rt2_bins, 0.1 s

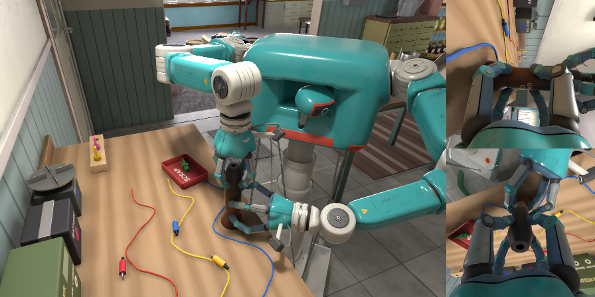R 522 -65 128, 0 0 -100, 96 -28 0, 29, tips 0 -22 122, 21 0 122, 0 21 122, -22 0 122. L 522 -54 54, 10 -99 -6, 72 3 70, 44, tips 0 29 122, 28 0 123, 0 -28 123, -32 0 122. Base. Camera 991 122 521, -77 -35 -53, -42 91 1

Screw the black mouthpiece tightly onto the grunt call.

0 128 128 128 128 128 128 224 128 116 138 144 129 143 129 143 142 112 129 144 128 128 128 128 128 128 161 128 129 128 129 128 128 128 127 128 127 128 128 128 128 128
